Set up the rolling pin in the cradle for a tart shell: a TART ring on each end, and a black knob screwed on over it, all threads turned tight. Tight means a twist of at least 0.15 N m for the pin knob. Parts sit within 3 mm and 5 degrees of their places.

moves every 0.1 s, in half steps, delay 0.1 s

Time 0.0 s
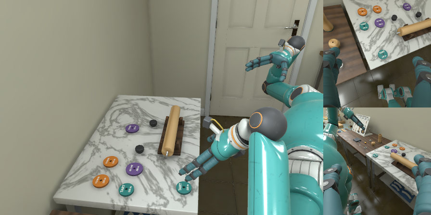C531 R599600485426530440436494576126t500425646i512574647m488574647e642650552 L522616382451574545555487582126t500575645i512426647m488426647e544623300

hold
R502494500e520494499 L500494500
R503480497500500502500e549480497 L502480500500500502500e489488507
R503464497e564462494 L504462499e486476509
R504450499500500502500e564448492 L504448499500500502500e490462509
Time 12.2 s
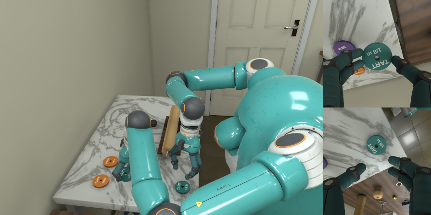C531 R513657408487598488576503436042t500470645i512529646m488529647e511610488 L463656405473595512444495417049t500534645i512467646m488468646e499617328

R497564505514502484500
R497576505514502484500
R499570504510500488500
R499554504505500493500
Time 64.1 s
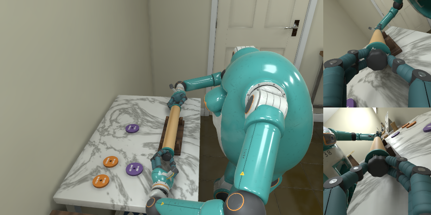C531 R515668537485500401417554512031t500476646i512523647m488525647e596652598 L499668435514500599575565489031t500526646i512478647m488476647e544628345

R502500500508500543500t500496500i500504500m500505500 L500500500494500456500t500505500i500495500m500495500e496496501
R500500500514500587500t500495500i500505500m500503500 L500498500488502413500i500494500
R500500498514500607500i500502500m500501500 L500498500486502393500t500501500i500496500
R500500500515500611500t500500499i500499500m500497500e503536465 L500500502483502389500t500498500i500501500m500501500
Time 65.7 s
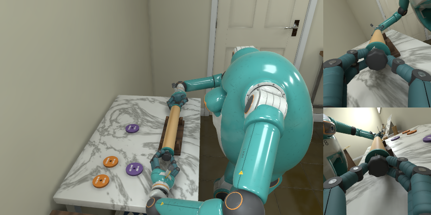C531 R515668536485500401411543513029t500477645i512524647m488523647e596654596 L499668436514500599583555488029t500524646i512477647m488478647e544627345

R502502500499500490500t500498500i500503500m500503500 L500500498501500510500t500503500i500498500m500498500
R502502500500500502500t500497500i500504500m500504500 L500498498500500498500t500504500i500497500m500496500
R500500500508500543500t500496500i500505500m500505500e503510490 L500500500494500456500t500504500i500495500m500495500
R498498500514502587500t500496500i500503500 L500500502488502413500m500495500
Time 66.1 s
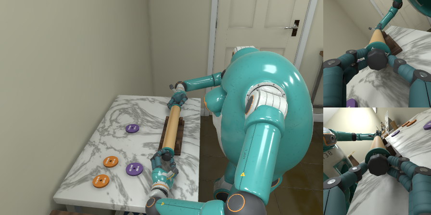C531 R515668536486500401417554512035t500474645i512527647m488526647e596653597 L499668435514500599575565489035t500528646i512475647m488476647e544628345

R500500500515502609500i500501500 L500500500483502391500
R502502500515500611500t500501500m500499500e503538463 L500502500483502387500t500498500i500501500m500501500
R500500500517500611500t500505499i500497499m500496499 L500500500485502389500
R500500500516500605500t500503500i500497500m500496500 L500500500486502397500t500495500i500504500m500505500
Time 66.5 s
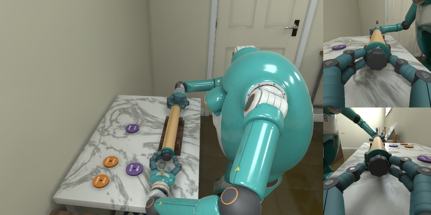C531 R515668536485500401402484515042t500471645i512530647m488529647e597660591 L499668435514500599599497486042t500530646i512471647m488471647e540623345

R500500500510500571500t500504500i500489500m500490500 L500500500489500431500t500494500i500505500m500506500
R500500500503500522500t500504500m500501500 L500500500495500476500t500494500i500505500m500506500
R500500500495500462500t500504500i500495500m500502500 L500500500505500538500t500499500i500505500m500506500
R502500500489498415500t500501500i500499499m500496499 L500500500513500585500i500505500m500501499
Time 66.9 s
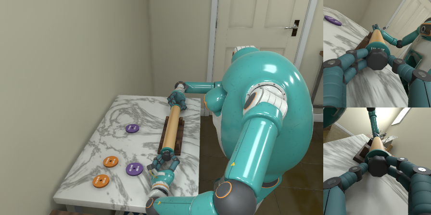C531 R515668537485500401423438512031t500475645i512523647m488525647e597664585 L499668435514500599585449488032t500525646i512476647m488476647e538620346

R500500500486498393500t500506498i500495498m500491498e500464542 L500500500516498607500t500494498i500502499m500504498
R500502500483500387500t500510496i500490496m500488497 L500500500517498613500t500488496i500504498m500507497
R500502500483500387500t500512496i500489497m500488497 L500500500515498611500t500484495i500507497m500511497
R500502500486500395500 L500500498514498603500t500484495i500509497
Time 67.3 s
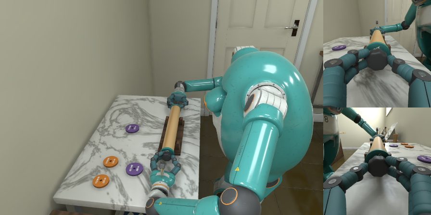C531 R515668537486500401401505514029t500477645i512522646m488525647e596658593 L499668435514500599597519486030t500525646i512478646m488477647e541624345

R502504500491500433500 L498500498511498567500t500485495m500511497
R502504500 Lm500512497
hold
hold
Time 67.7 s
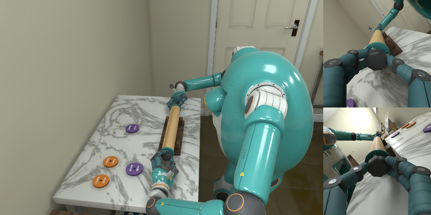C531 R515668536485500401416552513029t500477645i512522646m488524646e596653597 L499668435514500599576564489029t500523645i512479646m488477647e544628345

R502502500500498498500t500506498i500495499m500495499 L498500498498500502500t500493498i500504499m500506498
R502502500499498496500t500501500i500500501m500500501 Lt500499500i500501500m500500499
R502504500502500500500t500498500i500501500m500501500 Lt500501500i500499500m500498500
R502504500503500510500t500497500i500503500m500503500e502496502 L498500500499500490500t500502500i500497500m500497500
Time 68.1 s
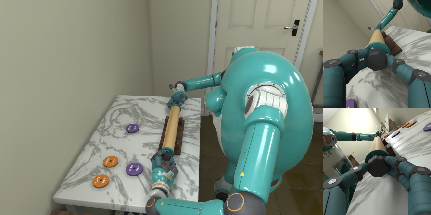C531 R515668537486500401417554512031t500476645i512523647m488525647e596653597 L499668435514500599575565489031t500525646i512478646m488476647e544628345

R502502500507500550500t500497499i500504499m500504499 L500500500493500450500t500503500i500496500m500496500
R502500500512500589500t500497500 L500500500488500411500t500504500i500495500m500496500
R500500500516500607500m500502500 L500500500486502393500t500504499i500496500
R500498500517500611500t500501500m500499500e501534466 L500500502485502389500t500500499i500499500m500501500
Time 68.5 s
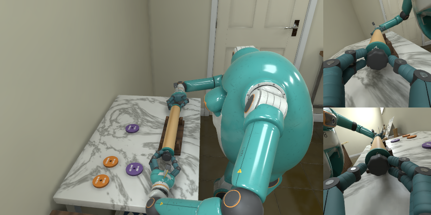C531 R515668537485500401402512514038t500472645i512527646m488529646e597656594 L499668435514500599596525487039t500529646i512473647m488472647e542625345

R500500500515500611500t500501500i500499500m500498500 L500500500483502389500m500501500
R500502500514500603500t500503500i500497500m500496500 L500500500484502397500t500496500i500504500m500504500
R500502500509500567500t500504500i500496500m500490500 L500500500491502433500t500490500i500505500m500505500
R500500500504500528500i500496500m500495500 L500500500496500472500t500496500i500505500m500505500
